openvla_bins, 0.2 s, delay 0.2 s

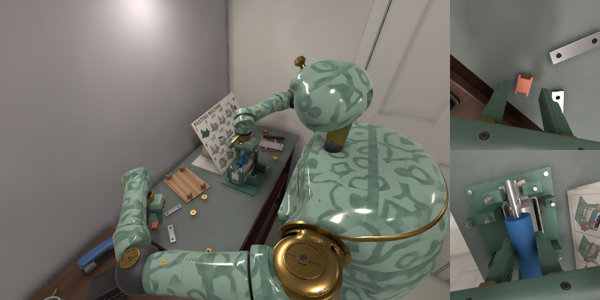R 80 45 938, 4 79 61, -87 -28 42, 29. L -267 263 778, 3 79 61, 100 -6 2, 41. Base. Camera 1514, -3 -79 -61

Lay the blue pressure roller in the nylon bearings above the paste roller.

128 131 131 128 128 128 50 128 128 128 128 128 128 94 128 128 128
